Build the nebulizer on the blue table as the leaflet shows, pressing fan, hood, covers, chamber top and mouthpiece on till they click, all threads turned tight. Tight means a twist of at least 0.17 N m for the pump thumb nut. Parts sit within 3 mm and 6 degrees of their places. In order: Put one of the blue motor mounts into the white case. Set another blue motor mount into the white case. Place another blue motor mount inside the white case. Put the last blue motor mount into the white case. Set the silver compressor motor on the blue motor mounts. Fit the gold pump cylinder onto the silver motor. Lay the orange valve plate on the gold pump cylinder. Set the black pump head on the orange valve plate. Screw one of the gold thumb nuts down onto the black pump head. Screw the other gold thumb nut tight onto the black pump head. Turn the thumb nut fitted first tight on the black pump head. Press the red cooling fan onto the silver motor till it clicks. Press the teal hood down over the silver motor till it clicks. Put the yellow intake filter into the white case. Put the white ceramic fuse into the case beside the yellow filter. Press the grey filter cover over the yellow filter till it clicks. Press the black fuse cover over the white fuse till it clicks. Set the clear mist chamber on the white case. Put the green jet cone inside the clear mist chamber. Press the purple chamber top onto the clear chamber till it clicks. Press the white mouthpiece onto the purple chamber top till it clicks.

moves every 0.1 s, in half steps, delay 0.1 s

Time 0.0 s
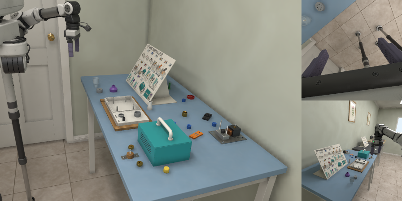C524 R404595598500600500501500400110e323562628

hold
B501498501
B505494502
B511487504
B517481507
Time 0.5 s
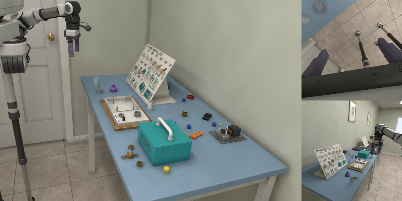C524 R406594597500600500502500400110e325562626

B523475509
B527470511
B530465512
B533462513
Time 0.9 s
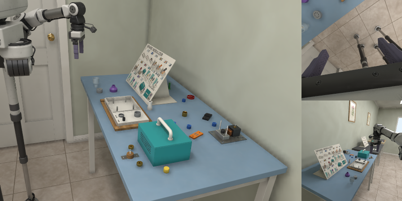C524 R415595588500600500505500400110e333562615

B535460514
B537459515
B537458515
B537458515
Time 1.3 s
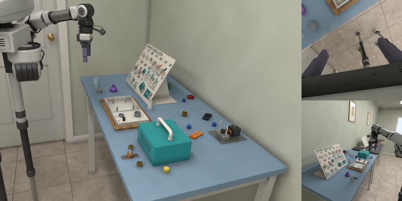C524 R429595577500600500509500400110e346562600

B535460514
B533463513
B530467512
B526471511
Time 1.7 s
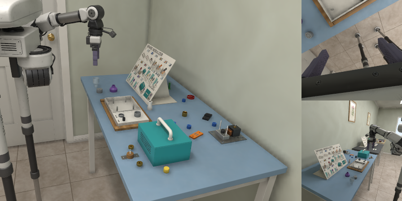C524 R442595566500600500513500401110e358562587

B521476509
B515482506
B510488504
B505494502
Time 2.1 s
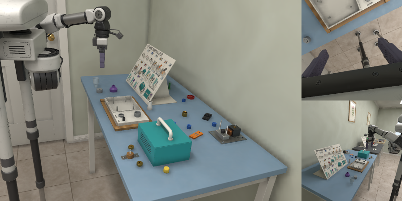C524 R449595561500600500515500401110e365562580

hold
hold
R521514493
R547532485
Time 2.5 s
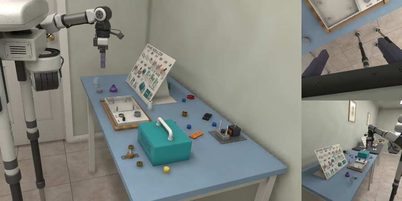C524 R450595561500600500515500401110e366562580

R570548477
R582554475e581490522
R587558472e589490519
R587560472502500499460e596504520
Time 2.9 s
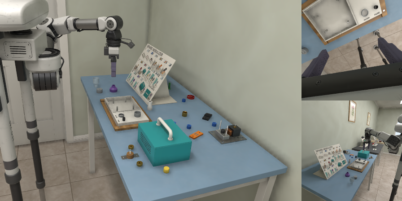C524 R467606556499600500515500401110e383560585

R587560472501500497460e606538526
R590558473499500498460e604544522
R590560473
R589560471502500499460
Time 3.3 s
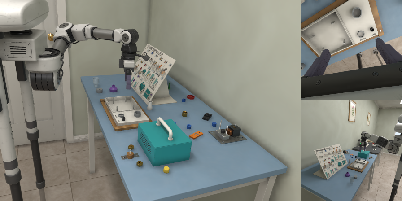C524 R485619550499600499515500401086e405567589

R589558471501500497460
R590558473501500497471
R590560473
R589560471
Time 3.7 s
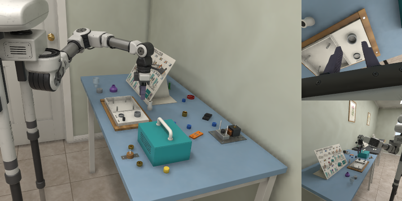C524 R504632544499600500515500401042e425572587

R589560471
R588560474
R588560474
R586556473
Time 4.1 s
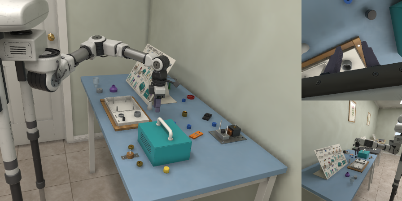C524 R522644539499600500515500401042e444579581

R574548477
R557536482
R532520491
hold
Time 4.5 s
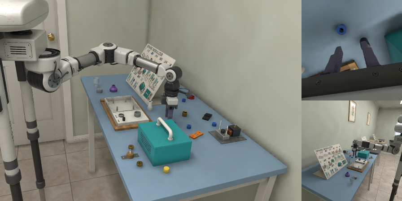C524 R534652535499600500515500401042e455584575

hold
hold
R513500511500488500500
R526498522500478500500
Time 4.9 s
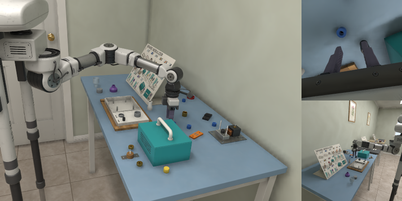C524 R535652536500600500518500402042e455584574

R531498526500476500500
R529500523500480500500
R517500514500488500500
hold
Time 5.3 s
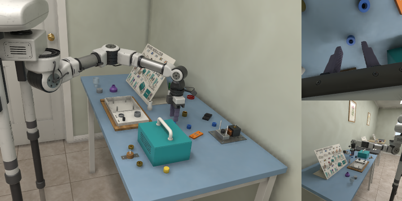C524 R541652540499600500532500405042e457585572

hold
R503520501
R503540501
R503544501
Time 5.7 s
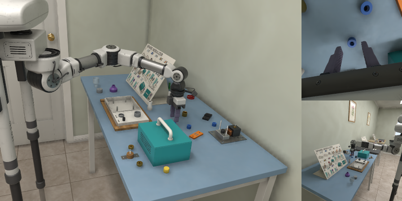C524 R541656541500600500532500405042e458587572

R500532500
R500518500
R500506500
hold
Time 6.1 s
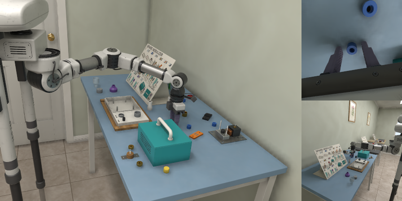C524 R541661541500600500532500405042e458589572

R500500500499500498460
R500500500499500498460
R500500500500500500460
hold
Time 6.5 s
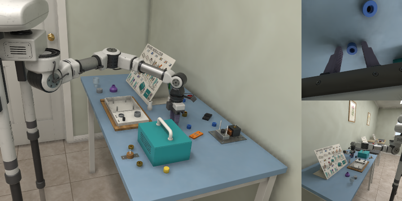C524 R541661541500600500532500405040e458589572

R500500500500500500460
hold
hold
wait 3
R500492500
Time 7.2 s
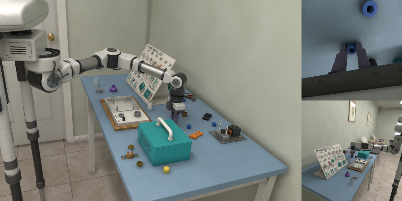C524 R541661541500600500532500405021e458589572

R497482502
R478464510
R454450521
R433448532
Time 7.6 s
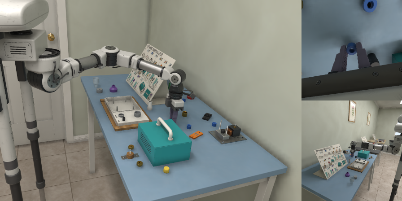C524 R537654543501600500532500405021e453585576

R422452537
R417460539
R412466540
R409474542
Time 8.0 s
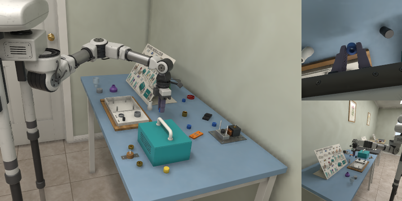C524 R520645550501600500532500405021e436579584

R407484543
R407496543
R408504544
R408510544
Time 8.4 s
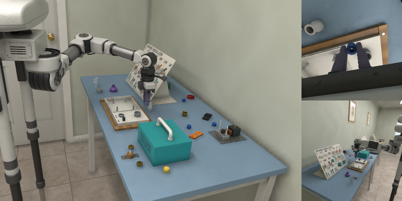C524 R500643559501600500532500405021e415577590

R410514541
R427516534
R447514525
R471510514
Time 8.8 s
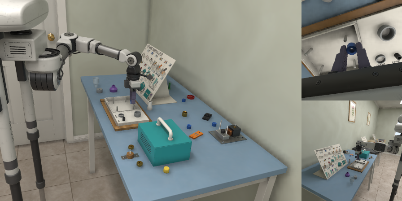C524 R485646566501600500532499405021e398578592

hold
R500500500501500502500
hold
R503498501
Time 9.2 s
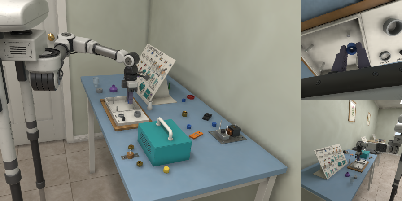C524 R483647567500600500532500405021e397578592

R510486506500496500500
R519476510500492500500
R525492511500492500500
R522516511500494500500
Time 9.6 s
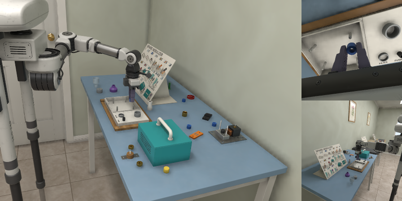C524 R487644568500600500536500407021e400577592

R513520507500496500500
R505508502
hold
hold
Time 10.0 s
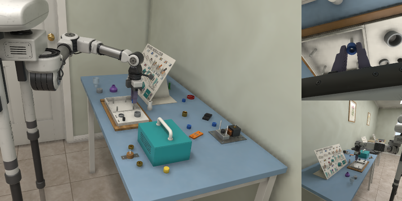C524 R488646569500600500537500407021e402578592

R500506500
R500510500
R500512500
R500512500
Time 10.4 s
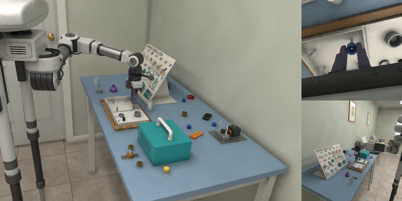C524 R488648569500600500537500407021e402579592

R500516500
R500518500
R500524500
R500528500
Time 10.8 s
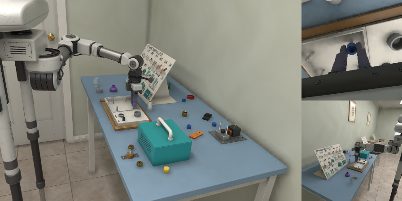C524 R488652569500600500537500407021e402581592

R500532500
R500530500
R500524500
R500514500
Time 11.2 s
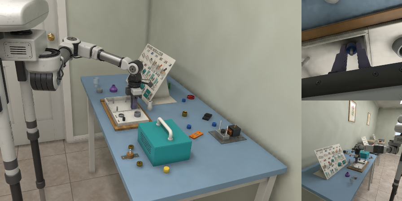C524 R488658569500600500537500407021e403584593

R500506500
hold
hold
R500502500500500500510
R500502500500500500508
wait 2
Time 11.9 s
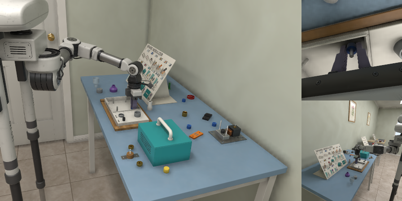C524 R488659569500600500537500407026e403584593

hold
hold
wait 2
R500486500
R503468498
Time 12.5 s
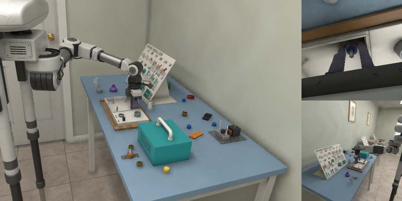C524 R488658569500600500537500407029e403584593

R519446489
R541434479
R567446468
R585468460
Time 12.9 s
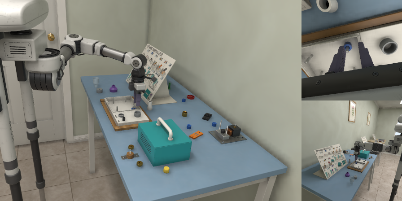C524 R496646565500600500537500407029e411578591

R596488454
R598496454500500500513
R597500453
R597504453
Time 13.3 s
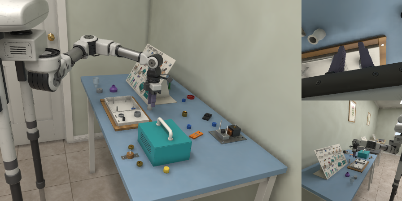C524 R517645556499600500537500407029e433579586

R597508453
R596510454
R596514454
R597518455501500497500
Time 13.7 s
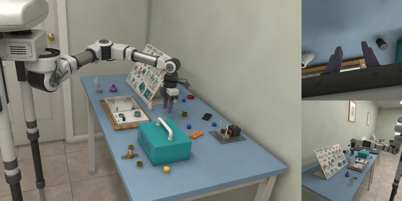C524 R537647546499600500537500407042e453582575

R597522455
R593522457
R576520464
R556516473
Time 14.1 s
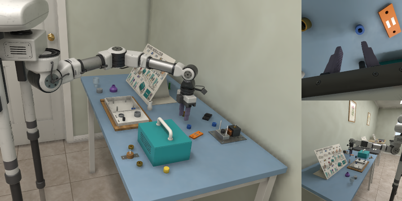C524 R556651537499600500537500407042e469586561

R532510487
R511504496
hold
hold
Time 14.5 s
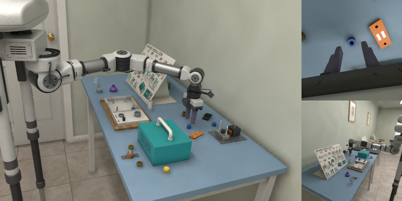C524 R560652535500600500537500407042e473588557

R501520502
R501540502
R501546502
R503534501
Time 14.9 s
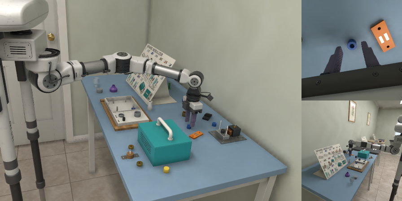C524 R560658536500600500537500407042e473591557

R500518500
hold
hold
R500500500500500500460
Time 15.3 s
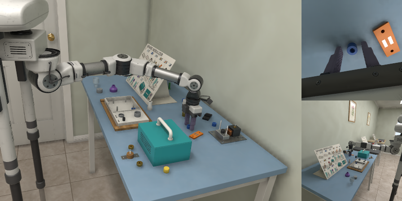C524 R560661536500600500537500407042e473592557

R502500499500500500460
R502500499500500500460
hold
R500500500500500500470
hold
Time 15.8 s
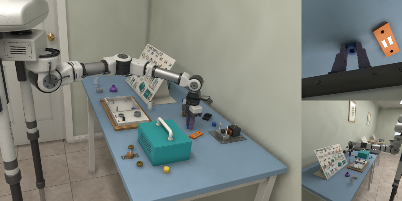C524 R560661536500600500537500407021e473592556

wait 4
R499492498
R494482501
R469464510
R442450519
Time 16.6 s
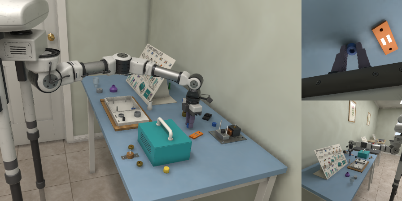C524 R558657536500600500537500407021e471590559

R417446523
R404450526
R397454530
R396458531
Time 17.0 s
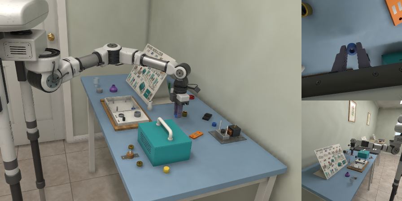C524 R539646541501600501537500407021e455581574

R394466532
R393472530
R391480531
R389486532
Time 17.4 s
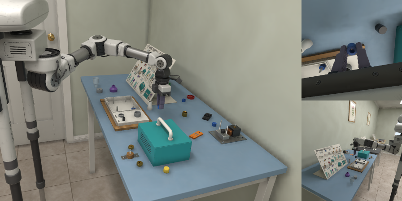C524 R517640547501600500537500407021e435576584

R389494532
R389500532
R389508532
R389516532
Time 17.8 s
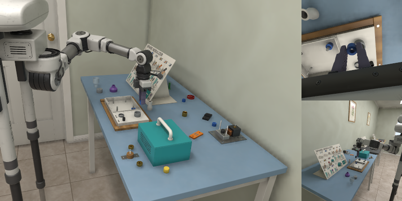C524 R494640554501600500537500407021e411574590

R389524532
R394528532
R411526525
R435522518
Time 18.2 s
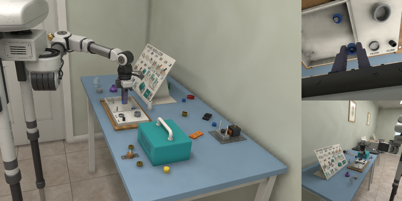C524 R472645560501600500537500407021e388577591

R465514511
hold
hold
R500500500
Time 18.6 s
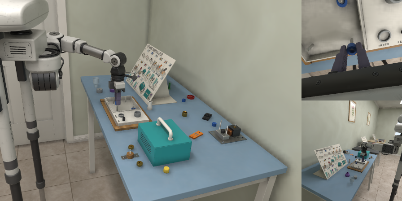C524 R468646561500600500537500407021e383578590

hold
R500504500
R500508500
R500512500
R500514500
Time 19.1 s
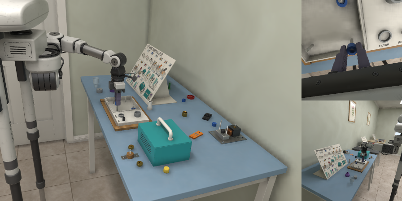C524 R468648561500600500537500407021e383578590

R500516500
R500518500
R500524500
R500530500
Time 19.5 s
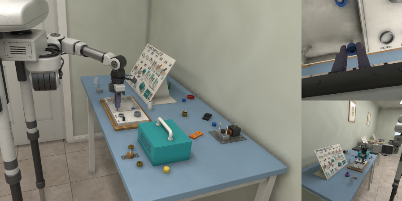C524 R468651561500600500537500407021e384580591

R500532500
R500530500
R500522500
R501514502
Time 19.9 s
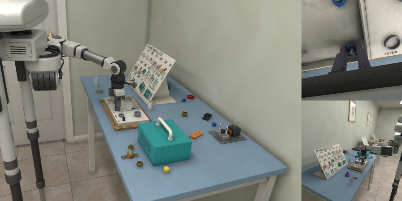C524 R468658561500600500537500407021e384583591

hold
R500504500
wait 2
R500502500500500500510
R500502500500500500508
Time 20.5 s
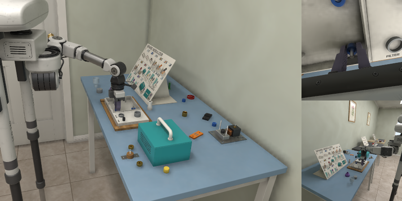C524 R468658561500600500537500407021e384583591

hold
R500500500
hold
hold
